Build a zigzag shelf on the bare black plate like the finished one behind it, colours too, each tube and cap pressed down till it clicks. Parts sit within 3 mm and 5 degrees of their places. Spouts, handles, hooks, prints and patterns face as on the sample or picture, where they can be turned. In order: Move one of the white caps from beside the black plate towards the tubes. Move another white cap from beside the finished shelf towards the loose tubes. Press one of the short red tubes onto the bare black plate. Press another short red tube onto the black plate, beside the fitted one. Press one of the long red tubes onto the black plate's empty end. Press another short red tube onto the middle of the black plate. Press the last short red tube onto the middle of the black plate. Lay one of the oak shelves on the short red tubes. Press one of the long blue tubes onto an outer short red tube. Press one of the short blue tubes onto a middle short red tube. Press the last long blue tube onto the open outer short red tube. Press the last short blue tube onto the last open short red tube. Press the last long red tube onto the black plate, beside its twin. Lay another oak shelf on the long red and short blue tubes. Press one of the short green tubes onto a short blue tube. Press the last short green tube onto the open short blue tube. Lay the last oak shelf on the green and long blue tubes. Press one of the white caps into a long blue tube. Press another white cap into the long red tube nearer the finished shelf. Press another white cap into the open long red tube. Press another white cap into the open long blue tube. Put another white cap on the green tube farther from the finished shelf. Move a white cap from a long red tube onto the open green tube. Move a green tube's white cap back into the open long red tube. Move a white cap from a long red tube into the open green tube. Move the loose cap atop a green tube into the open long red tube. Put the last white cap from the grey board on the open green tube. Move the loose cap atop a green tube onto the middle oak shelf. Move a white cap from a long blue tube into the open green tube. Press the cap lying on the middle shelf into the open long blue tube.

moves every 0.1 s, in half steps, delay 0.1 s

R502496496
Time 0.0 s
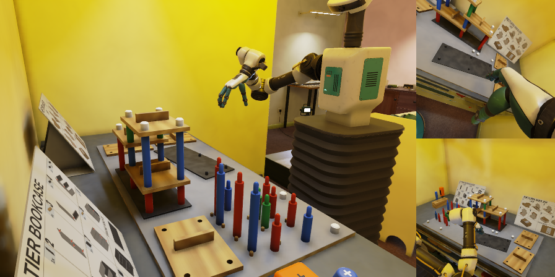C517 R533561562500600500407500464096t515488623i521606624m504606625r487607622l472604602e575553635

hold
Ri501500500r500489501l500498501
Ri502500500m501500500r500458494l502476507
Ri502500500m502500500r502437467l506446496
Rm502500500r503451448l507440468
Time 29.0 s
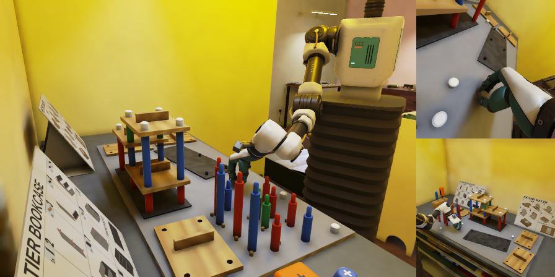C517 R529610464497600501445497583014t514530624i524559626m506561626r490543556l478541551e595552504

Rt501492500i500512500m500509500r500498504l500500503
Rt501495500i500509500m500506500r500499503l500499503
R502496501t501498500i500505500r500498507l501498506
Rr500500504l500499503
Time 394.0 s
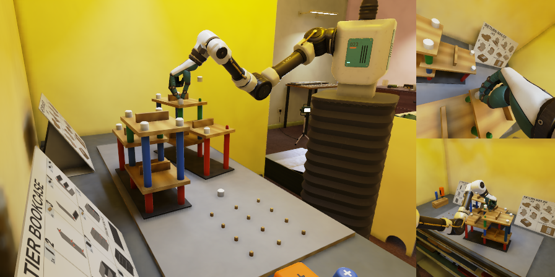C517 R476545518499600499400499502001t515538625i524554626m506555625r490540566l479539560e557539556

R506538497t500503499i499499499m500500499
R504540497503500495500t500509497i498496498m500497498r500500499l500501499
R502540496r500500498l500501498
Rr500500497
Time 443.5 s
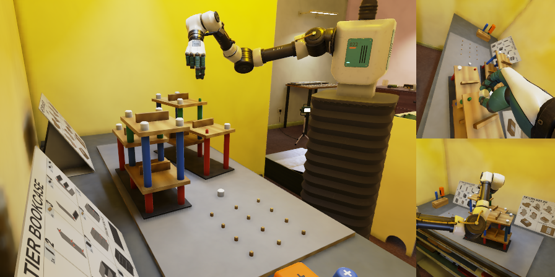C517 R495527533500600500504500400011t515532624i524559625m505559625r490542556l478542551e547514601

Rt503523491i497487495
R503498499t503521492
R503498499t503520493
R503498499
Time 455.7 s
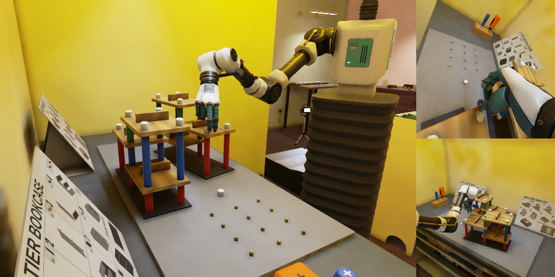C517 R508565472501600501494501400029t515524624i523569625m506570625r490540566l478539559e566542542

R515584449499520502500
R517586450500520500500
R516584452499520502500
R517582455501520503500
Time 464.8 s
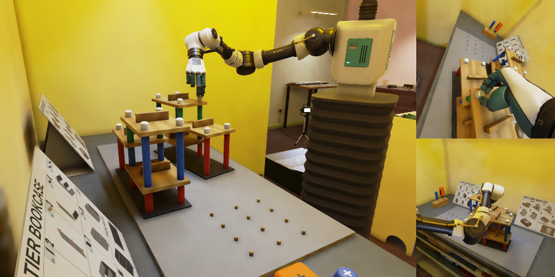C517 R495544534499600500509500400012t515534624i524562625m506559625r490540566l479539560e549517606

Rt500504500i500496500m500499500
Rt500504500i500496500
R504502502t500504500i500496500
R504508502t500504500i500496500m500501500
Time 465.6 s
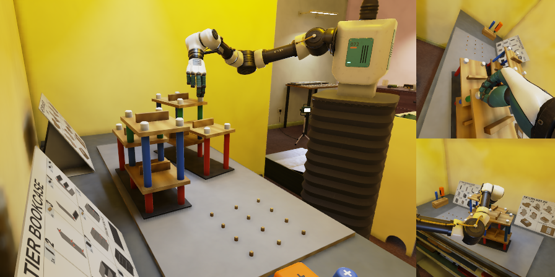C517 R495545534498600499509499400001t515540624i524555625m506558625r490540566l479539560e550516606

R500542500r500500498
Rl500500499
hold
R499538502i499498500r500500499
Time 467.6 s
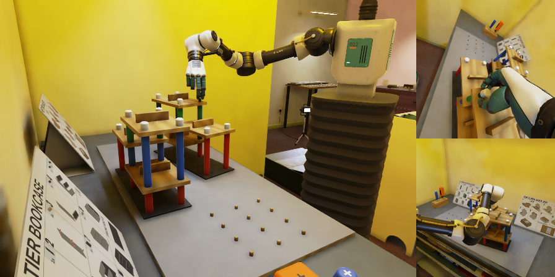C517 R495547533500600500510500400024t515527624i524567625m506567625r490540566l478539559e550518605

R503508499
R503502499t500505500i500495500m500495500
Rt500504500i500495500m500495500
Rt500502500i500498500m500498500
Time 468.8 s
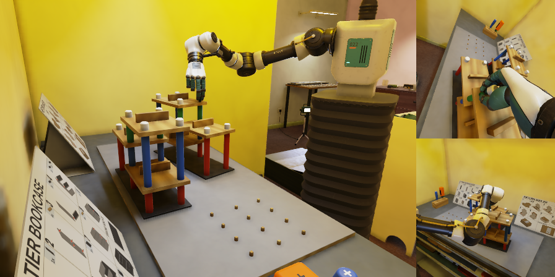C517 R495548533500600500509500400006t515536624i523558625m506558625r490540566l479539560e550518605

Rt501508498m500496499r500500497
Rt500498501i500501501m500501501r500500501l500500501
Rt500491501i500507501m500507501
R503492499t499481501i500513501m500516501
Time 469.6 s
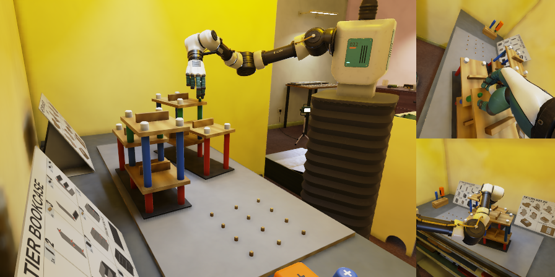C517 R495546533500600500509500400031t515523624i523569625m506570625r490540566l478539560e550518605

R504484500
R503484499
R503482499
R503482499
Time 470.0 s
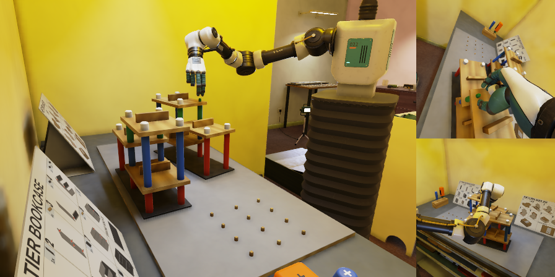C517 R495543533500600500510500400030t515524624i523569625m506569625r490540566l478539560e549517605

R503482499
R503484499
R503482499
R504482502
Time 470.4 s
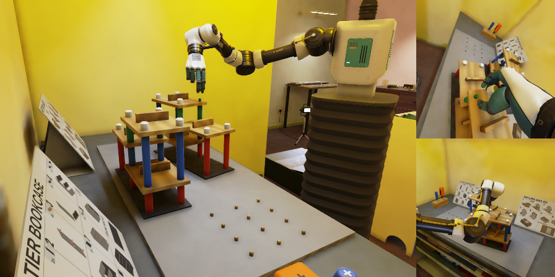C517 R495540533500600500509500400030t515524624i523569625m506569625r490540566l478539560e549516604

R504484502
R503484499
R503482499
R503482499
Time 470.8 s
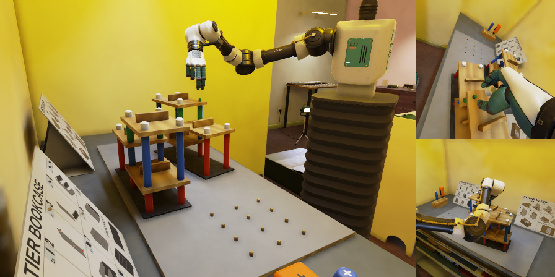C517 R495537533500600500510500400030t515524624i523569625m506569625r490540566l478539560e548516603

R504482500
R503484499
R503482499
R503482499
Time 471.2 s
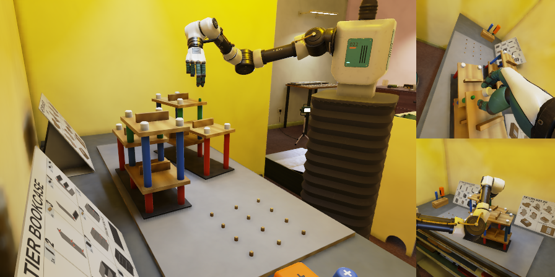C517 R495534533500600500510500400030t515524624i523569625m506569625r490540566l478539560e548515602

R504482500
R503484499
R503484499
R503488499
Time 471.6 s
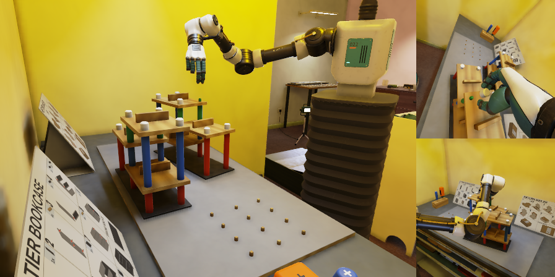C517 R495531533500600500509500400030t515524624i523569625m506569625r490540566l478539560e547515601

hold
hold
Rt500503500i500496500m500497500
R504496500498500499500t500505500i500495500m500495500
Ri500495500
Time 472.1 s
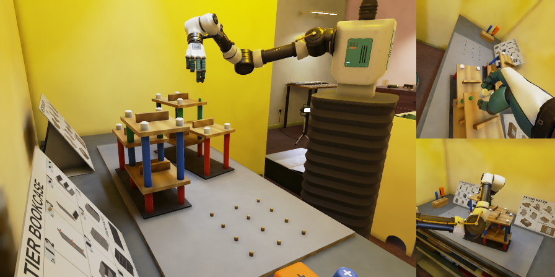C517 R495530533500600500509500400028t515525624i523568625m506569625r490540566l478539560e547515600

Rt500504500i500495500m500495500
Rt500504500i500495500m500495500
Rt500504500i500495500m500495500
Rt500499500i500499500m500495500
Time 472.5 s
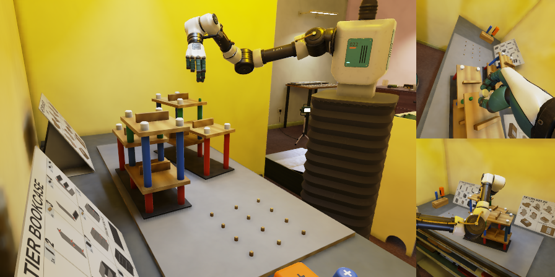C517 R495530533500600500509500400017t515530624i524562626m506562625r490540566l478539560e547515601

Rt500506499i499496499m500498499
R502496501t502519493i498491496m499493496r500500497l501500498
Rt503531487i498486494m499488493
R503492499t503531486i498485494m499486493r500500497l501500497
R503490499501500498500t503530487i497483494m500485493r500500497
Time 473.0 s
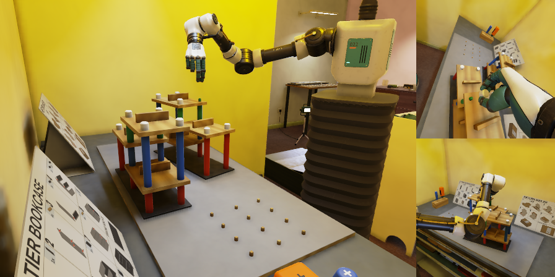C517 R495530533500600500509500400012t516533624i523560625m506560625r490540564l479539558e547515601

R500488500501500485500t502526490i497485495m500487494r500500497l501500498
R500486500501500476500t502529488i497484494m499485493r500500497l500500498
R503484499500500496500t501529487r500500497l500500498
R509482500499500520500l500500498
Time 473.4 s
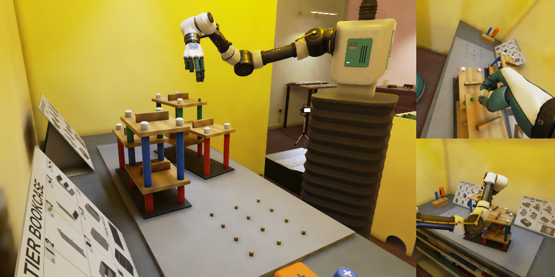C517 R494530533510599500509499400011t517533624i524560626m506560625r490540561l479539555e546517594

R512480504500500522500i497484493r500501497l500501498
R510480503
R504480500t501529487i496485494m500481490l500501498
Rt502527489i496487495m501483492r499501499
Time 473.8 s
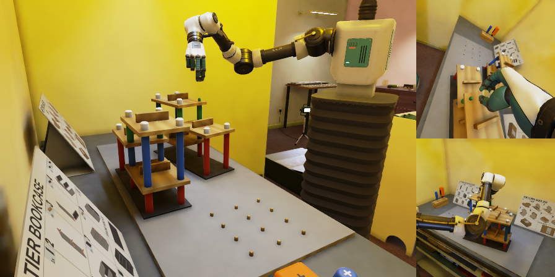C517 R495529533500600500509500400009t516535623i525556625m505561626r491541557l479540553e547515600

Rt502522491i497489496m502486493l500501499
Rt502518493i499491496m503487494r499501499l500501499
Rt501514495i499493497m500489495r500501499
Rt501511497i499495498m500491496r500502499
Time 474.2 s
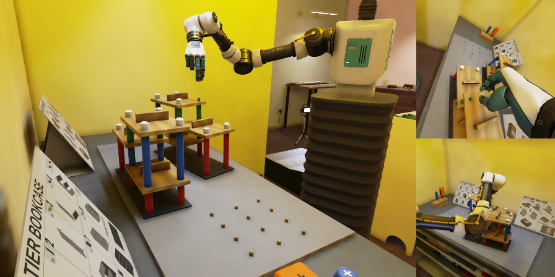C517 R494528533500600500509500400009t516534624i524557625m506562627r490542556l478541551e547514600

Rt500509498i499496499m500492497
Rt500508498i499497499m500493497
R506490501i499496499r500500501
R504500500t500516495i498493498m500489495l501500501
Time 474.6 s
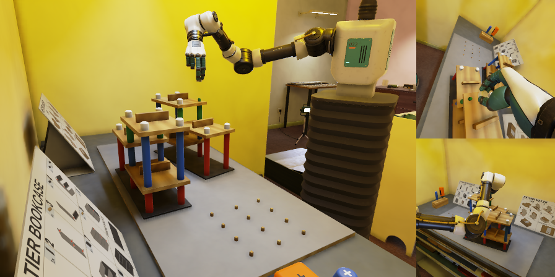C517 R495527533500600500509500400012t516532625i524558625m506562627r490543556l478542551e547514600

R502510501t501522491i498490496m500486493
R502510501t501523491
hold
Rt501522492i498492497r500500499l500500499
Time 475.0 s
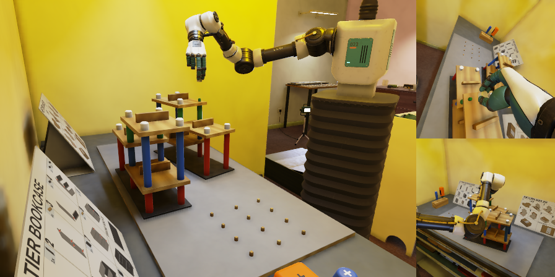C517 R495528533499600499509500400010t516533624i524556625m506562626r490543557l479542552e547514601

hold
Rt501519493i498493498m499489495
R503502499t500508498i499497499m500495498
R504498500t500499500i500501500m500501500r500500501l500500501
R504498500t500497500i500502500m500502500
Rt500496500i500504500m500504500
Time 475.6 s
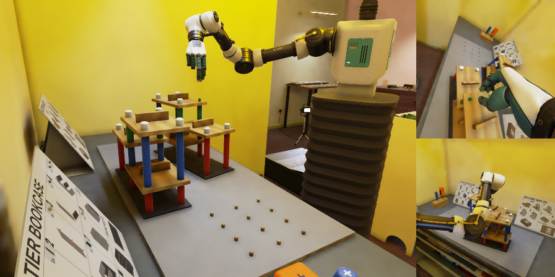C517 R495528533500600499509500400013t516532625i524557625m506563626r490543556l478542551e547514601

R503498499t499491500i501511500m500508499r500499502l501498502
Rt499494500i500513500m500506499r500498506l500499503
R503498499500502500500i499509500m500503499r500499504l501498505
R503500499500504500500i499502500r500500504l500500503
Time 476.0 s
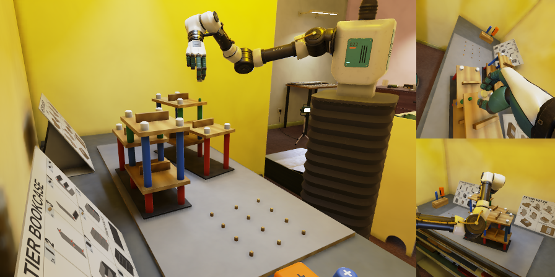C517 R495528533500600500509500400029t516524625i525568625m506570626r490542559l478540553e547514601

R503502499500504500500m500499500r500500502l500500503
R503502499500506500500r500500502l500500502
R503502499500506500500r500500502
R503502499500506500500l501500501
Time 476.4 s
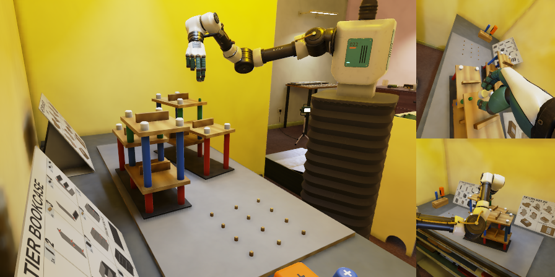C517 R495529533500600500506500400031t515524624i524570625m506570625r490541563l478540558e547514602

R503502499500506500500r500499501l501500501
R503502499500506500500r500499501
Rl500499501
hold
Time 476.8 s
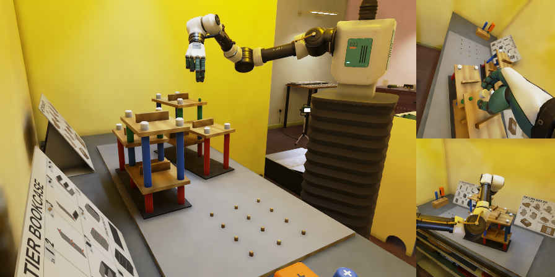C517 R495530533500600500501500400030t515524624i524570625m506569625r490541565l479540559e548513604

Rr500500501
hold
Rt500504500i500497500m500496500
Rt500505500i500496500m500495500
R500498500t500505500i500495500m500495500
Rt499505500i500495500m500495500
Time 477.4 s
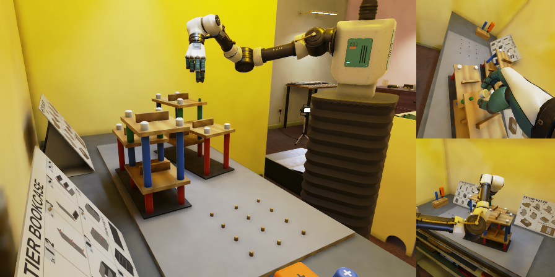C517 R495530533500600500501500400025t516527624i524567625m506566625r490540566l479539560e548513604

R501496498t499504500i500495500m500495500
Rt500504500i500495500m500495500
Rt500500499i500495500m500499500
Rt500504499i499499500m500498499
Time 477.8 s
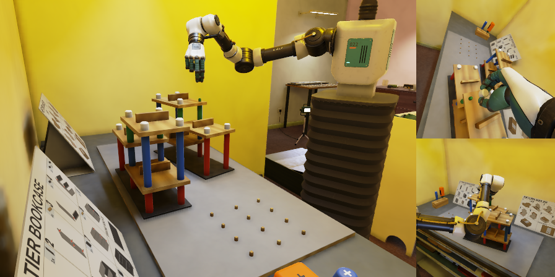C517 R494530533500600500501500400016t515530625i524561625m506561626r490540566l479539560e548513603

Rt502518494i498493497m500492496r500500498l500501498
Rt503531488i497488495m499486493r500500497l501500497
Rt504535484i497483493m499483491l501500497
R504494500r500500497l501501497
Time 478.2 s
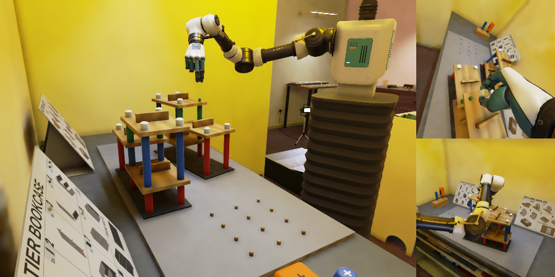C517 R494530533500600500501500400012t515533624i523560625m506560625r490540564l479539557e548513603

Rr500500497l501500497
R500490500499500488500r500500497l500500498
R497484501500500475500r500500497l500500498
R501478498501500489500
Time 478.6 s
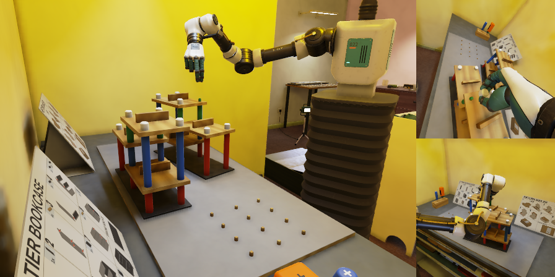C517 R494530533506600500501499400012t515533624i523560625m507560625r491540560l479539554e547514602

R507474499501500516500r500501497l500501498
R512474502500500522500
R513474505500500513500t503531486i498484493m499484492
Rt503527489i498487495m499486494r499501499l500501499
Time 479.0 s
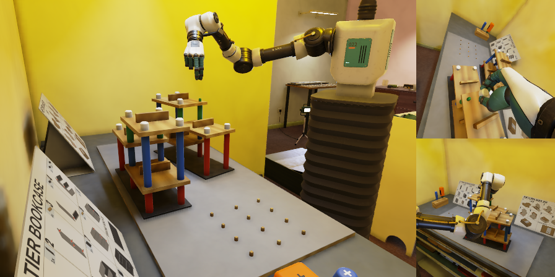C517 R494527533500600500501500400012t515533624i524561625m507560625r491541557l479540552e547513602

R501502498t502524491i498489496m498488495r499501499
Rt502521492i497491497m498489495l500501499
Rt502519493i498492497r500501499
Rt503518494i498491497m500491496
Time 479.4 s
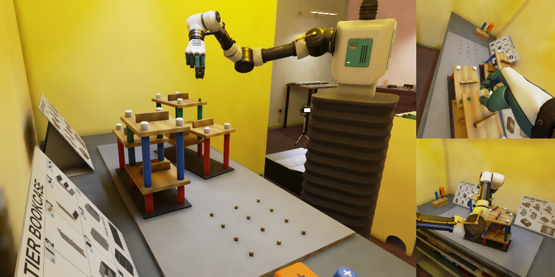C517 R494527533500600500501500400011t514534624i524561625m506559625r490542556l478542551e547513602

Ri498489496r500501499
Rt503519493i497488496m500491496
hold
hold
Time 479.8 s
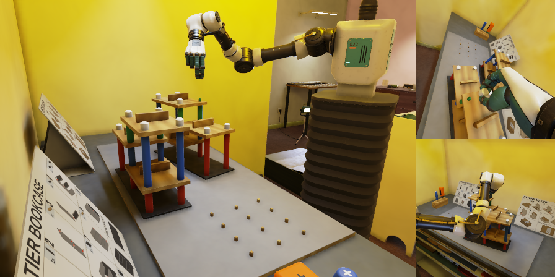C517 R494527533500600500501500400010t515534624i524562625m506559625r490543556l478542551e547513602

R503496499
R503494499
hold
hold
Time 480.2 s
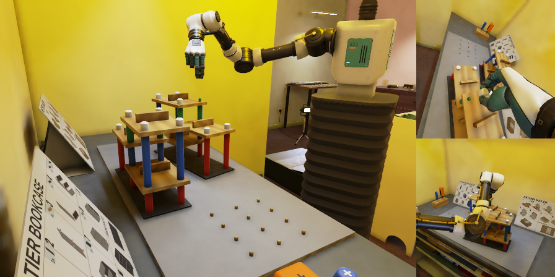C517 R494526533500600500501500400010t516534624i524562626m506558625r490543556l478542551e547513602

hold
R502500496500504500500
R502502492500508500500
R502508483503516499500
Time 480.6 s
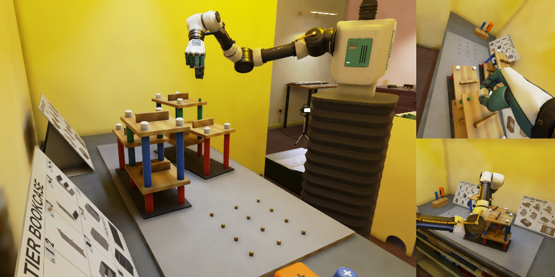C517 R494527533500600500499500400010t516534624i524562626m506558625r490543556l478542551e547513602

R502512474503524499500t501519493i497486495m500493497
R503516468502530501500
R502520465502534501500
R504522466502536501500
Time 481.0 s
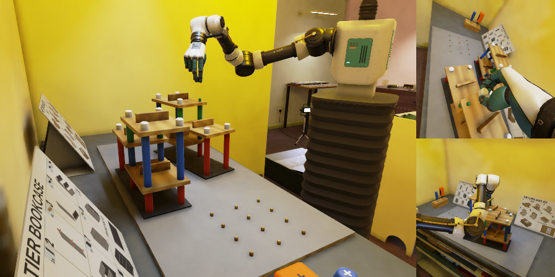C517 R494530527500600502481502402010t516534624i524562626m505558625r490543556l478542551e548517600

R504522466502538501500
R505522469502538501500
R507522470500536500500
R509524473499536502500
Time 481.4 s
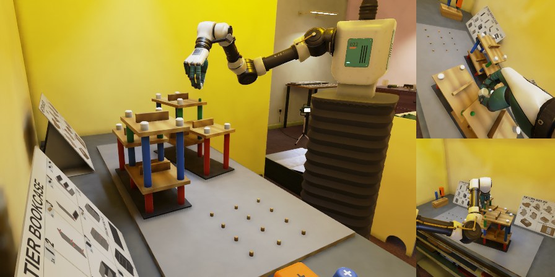C517 R495536521501600503455503411010t516534624i524562626m505558625r490543556l478542551e549526593

R511524474499538502500
R510522476499538502500
R510522476499536502500
R511524479500536500500
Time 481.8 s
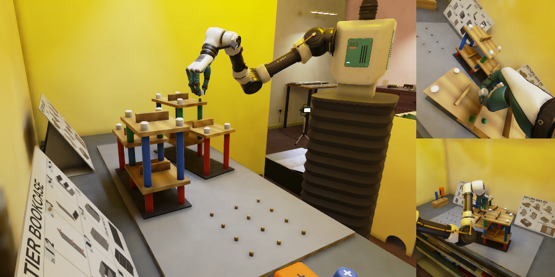C517 R496541515501600501432501427010t516534624i524562626m505558625r490543556l478542551e553537585

R513524480500538500500
R515524481499538502500t500518493m501493497
R515522481499536502500
R516522482500536500500
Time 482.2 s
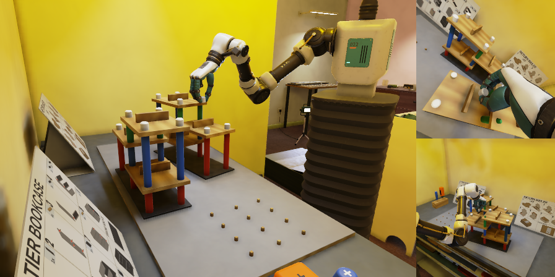C517 R498547511501600500414501448011t515534624i524562626m506558625r490543556l478542551e560546573

R516522482500536500500
R516522482499536502500
R516522482499538502500
R518524482500538500500
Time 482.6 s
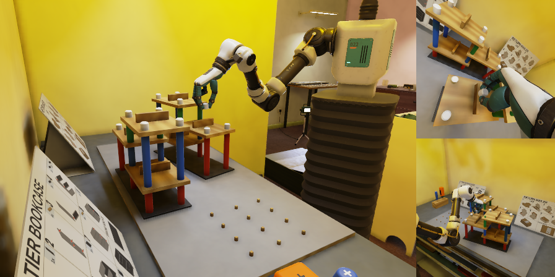C517 R501553507501600499404500473011t515534624i523562626m506558625r490543556l478542551e568553561

R518522482500536500500
R518522482499536502500
R518522482499536502500
R518524482499536502500
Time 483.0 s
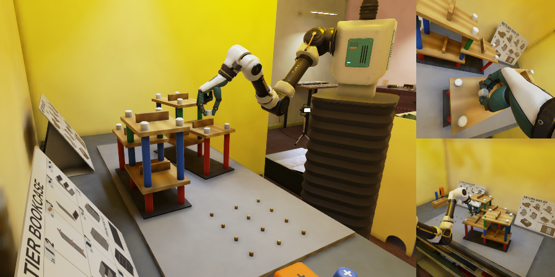C517 R505558503500600498400500500011t515534624i524562626m506558625r490543556l478542551e576556550

R517524484498536504500
R515522485498534504500
R513518489499528502500
R511510492499520502500
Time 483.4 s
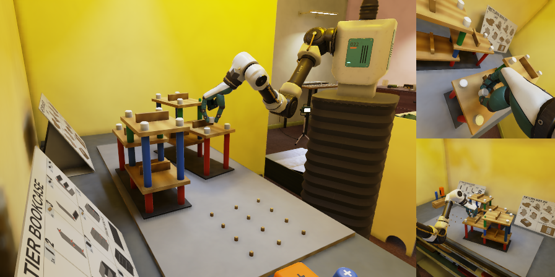C517 R507564499498600497403498526011t515534624i524562626m506558625r490543556l478542551e583557542

R507506495499512502500
hold
hold
Rt502519493m500494497
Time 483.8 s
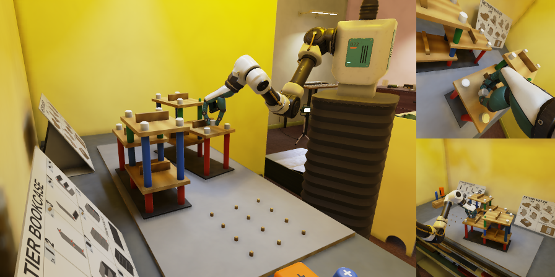C517 R508566498497600497406498533011t515534624i524562626m506558625r490543556l478542551e585557540

hold
hold
R504502502504496500500
R503510504508492497500
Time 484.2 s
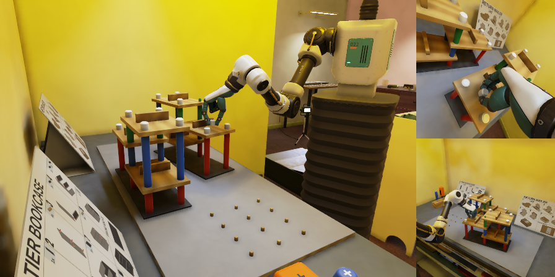C517 R508566498497600497405498532011t515534624i524562626m506558625r490543556l478542551e585557540

R504514502505492498500
R502512501503496499500
R504506500
R504502500t502514495i498489496m500496498
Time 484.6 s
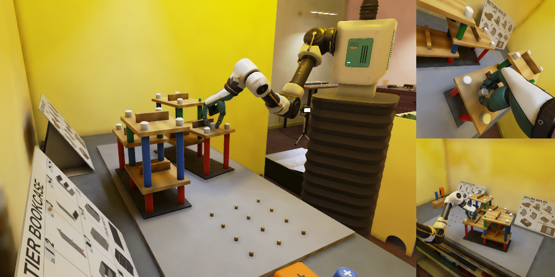C517 R508569499498600501404498528011t515534624i524562626m506558625r490543556l478542551e585558540

Rt500505499i499496499m500498500
R502498501t500499500i500501500m500501500
Rt500497500i500503500m500503500
Rt500495500i500505500m500505500
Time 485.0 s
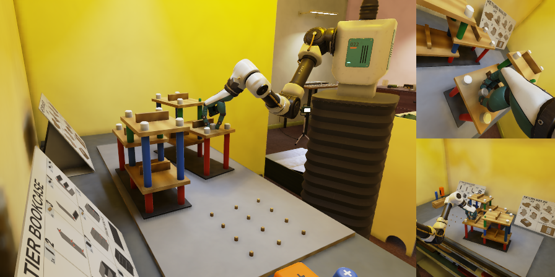C517 R508569499498600500404498528014t515533624i524564626m506560625r490543556l478542551e586558540

Rt500491500i499507499m500510500r500498504l500499504
R504498500t500490500i500507499r500499504l500499503
Rt500490501i500502500m500505500r500498507l501498506
Rt500493501l500499503
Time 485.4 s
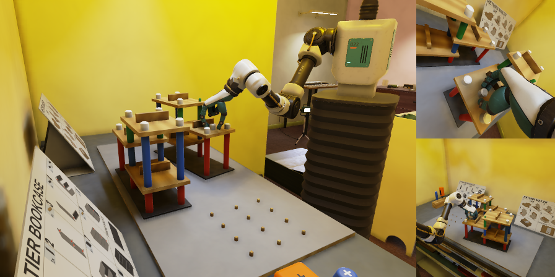C517 R508569499498600500404498528030t515525623i524571625m506569625r490541559l478541554e586558540

Rt500495501i500498500r500500504l500500503
Rr500500502l500500502
Rr500500502
R503496499
R504488500t500498501r500500501l501500501
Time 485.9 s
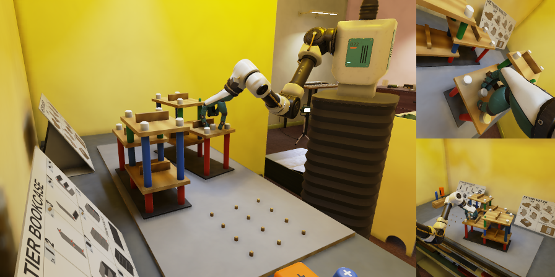C517 R508569499498600500404498528032t515522624i524569625m506570625r490540565l478540558e586558540

R504476500r500500501
R502460501t500503500
R498448504t500504499
R486432513500502500500
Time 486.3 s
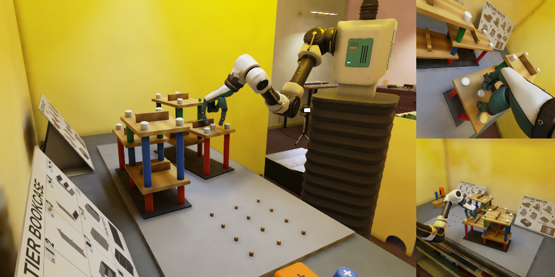C517 R508564499498600500404498528033t515521625i524569625m506570625r490540566l479540559e585556539

R472422524t500502500
R454422537500504500500
R442434546499504497500
R434444553499506497500
